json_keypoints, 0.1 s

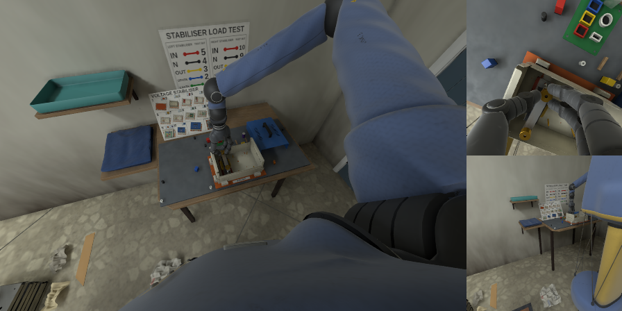R 664 -125 899, -1 0 -100, 38 -92 0, 11, tips 0 -17 175, 15 15 177, -15 18 178. Base. Head -17 53. Camera 129 -27 1573, 58 -18 -80, -30 -96 0
{"arm": {"points": [664.7, -125.0, 1018.8, 657.7, -111.2, 898.8, 669.4, -139.5, 898.8], "thumb": [0.0, -16.9, 175.3], "index": [15.2, 15.0, 177.1], "middle": [-15.2, 17.6, 178.0]}, "base": [0.0, 0.0, 0.000], "head": [-0.300, 0.918]}

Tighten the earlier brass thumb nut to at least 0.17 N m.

{"arm": {"points": [663.9, -124.9, 1018.4, 663.0, -115.2, 898.4, 664.3, -135.1, 898.4], "thumb": [0.0, -0.9, 168.3], "index": [15.2, 4.4, 172.6], "middle": [-15.2, 1.5, 171.9]}}
